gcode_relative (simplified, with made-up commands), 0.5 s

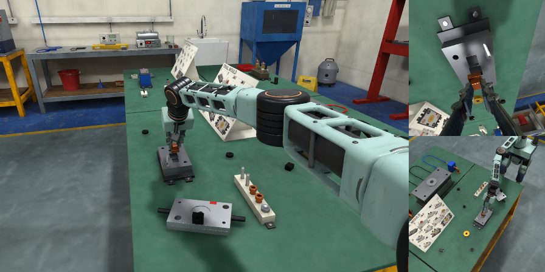R 867 92 99, 54 0 -84, -1 100 0, 19. Base. Camera -19 217 552, 87 -23 -43, -26 -97 0

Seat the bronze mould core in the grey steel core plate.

G91 G1 X-0.8 Y3.4 Z-3.7 A0.0 B0.0 C0.0 S0.0
